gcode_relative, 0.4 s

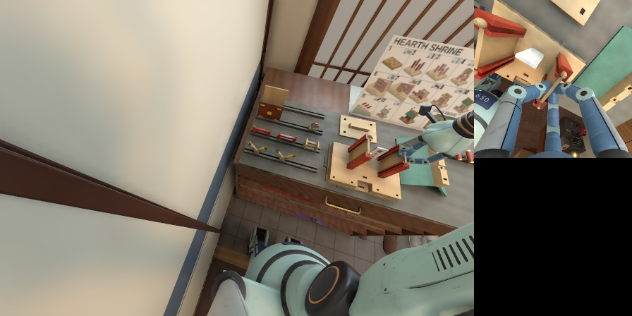R 419 -220 145, -1 5 -100, 4 -100 -5, 1, tips 0 -12 147, 5 5 145, -6 4 146. Base. Camera 30 228 641, 40 12 -91, 30 -95 0

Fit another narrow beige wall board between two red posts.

G91 G1 X0.0 Y0.0 Z-1.8 A0.0 B0.0 C0.0 S3.1
M100 (thumb) -1.0 -20.2 10.0
M100 (index) 19.1 12.6 12.8
M100 (middle) -16.4 14.5 11.3
